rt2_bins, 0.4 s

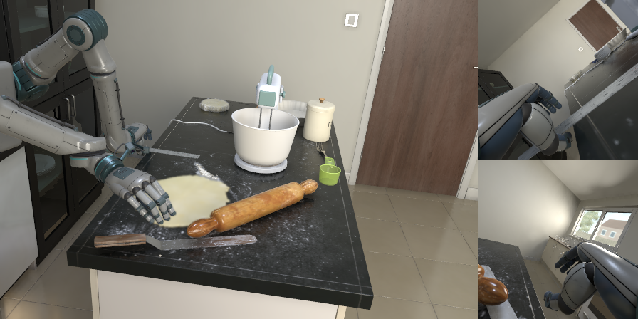R 702 4 113, 59 12 -80, 78 -33 53, 48, tips 15 16 122, 21 79 123, 5 79 123, -13 80 119, -28 81 107. L 285 489 7, -17 59 -79, 20 -77 -61, 48, tips 15 -16 122, 21 -79 123, 4 -79 123, -13 -80 120, -27 -81 107. Camera 1179 -668 616, -38 83 -41, 89 44 8

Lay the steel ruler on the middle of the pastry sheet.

0 128 128 128 128 128 128 123 128 128 128 128 128 128 128 128 128 128 128 128 128 128 128 129 126 130 128 128 128 187 128 119 128 128 138 128 128 137 129 128 138 128 128 138 129
